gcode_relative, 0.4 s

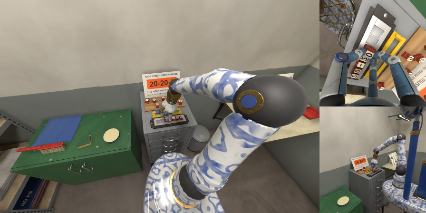R 424 20 57, 11 13 -99, 99 -2 11, 14, tips 0 -27 148, 8 5 148, -8 6 148. Base. Head -10 48. Camera 18 136 605, 66 -12 -74, -18 -98 0

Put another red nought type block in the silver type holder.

G91 G1 X-1.5 Y-1.8 Z-5.9 A-0.3 B0.0 C-0.3 S0.0
